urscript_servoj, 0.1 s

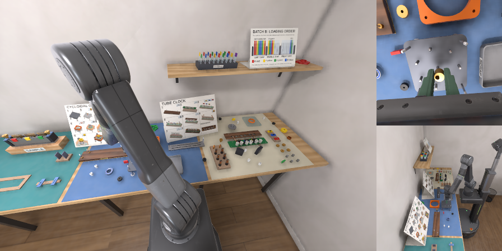R joints -42 34 108 0 38 44, 385 208 98, 0 0 -100, -3 -100 0, 18. Torso joints 495. Base. Head -9 41. Camera -86 -11 723, 74 -11 -66, -15 -99 0
servoj([-0.7404, 0.5971, 1.8891, -0.0021, 0.6593, 0.7742])
rq_move(214)
set_torso([0.495])
set_base([0.000, 0.000, 0.0000])
set_head([-0.1492, 0.7221])

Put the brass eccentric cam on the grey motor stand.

servoj([-0.7398, 0.6019, 1.8895, -0.0022, 0.6545, 0.7739])
rq_move(254)
set_base([0.000, 0.000, 0.0003])
